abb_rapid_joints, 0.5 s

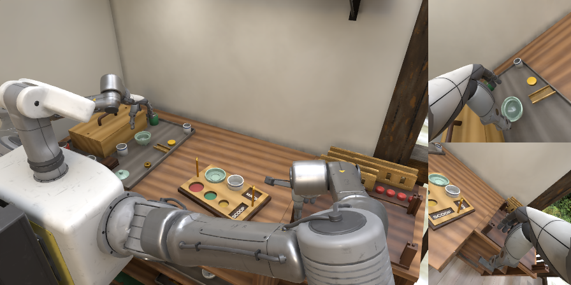R joints 41 122 -55 122 -82 31 -163, 446 -441 177, 0 0 -100, 100 9 0, 70, tips 12 8 134, 25 94 136, 6 94 135, -11 94 131. L joints 48 68 -45 117 50 -74 57, 666 314 132, 1 0 -100, -100 2 -1, 90, tips 10 2 134, 26 -104 136, 7 -104 135, -11 -44 71. Torso joints 644. Base. Camera -247 -572 866, 71 41 -57, 49 -87 -2
T_ROB_R: MoveAbsJ [40.6,121.8,-55.3,122.2,-81.6,30.8,-162.7], vmax, fine, tool0;
T_ROB_R: g_MoveTo 69.7;
T_ROB_R: Set_thumb [11.6,7.9,133.9];
T_ROB_R: Set_index [24.7,94.1,135.7];
T_ROB_R: Set_middle [6.4,93.5,135.3];
T_ROB_R: Set_ring [-11.3,94.2,131.3];
T_ROB_L: MoveAbsJ [48.1,67.5,-44.5,117.1,50.5,-74.0,56.9], vmax, fine, tool0;
T_ROB_L: g_MoveTo 89.5;
T_ROB_L: Set_thumb [10.0,2.0,133.8];
T_ROB_L: Set_index [26.1,-103.6,135.7];
T_ROB_L: Set_middle [6.7,-103.9,135.4];
T_ROB_L: Set_ring [-10.7,-43.7,71.2];
Set_torso [643.6];
Set_base [0.0,0.0,0.0];

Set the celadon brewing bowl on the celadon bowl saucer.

T_ROB_R: MoveAbsJ [40.6,121.8,-55.2,122.2,-81.6,30.9,-162.7], vmax, fine, tool0;
T_ROB_R: g_MoveTo 69.8;
T_ROB_R: Set_thumb [11.4,7.4,133.8];
T_ROB_R: Set_middle [6.5,93.4,135.3];
T_ROB_R: Set_ring [-11.3,94.4,131.3];
T_ROB_L: MoveAbsJ [43.5,66.1,-45.9,115.2,45.4,-69.9,56.7], vmax, fine, tool0;
T_ROB_L: g_MoveTo 89.8;
T_ROB_L: Set_thumb [9.7,1.9,133.8];
T_ROB_L: Set_index [26.3,-103.5,135.6];
T_ROB_L: Set_middle [6.6,-104.0,135.4];
T_ROB_L: Set_ring [-10.7,-43.7,71.3];
Set_base [-0.2,0.1,0.0];
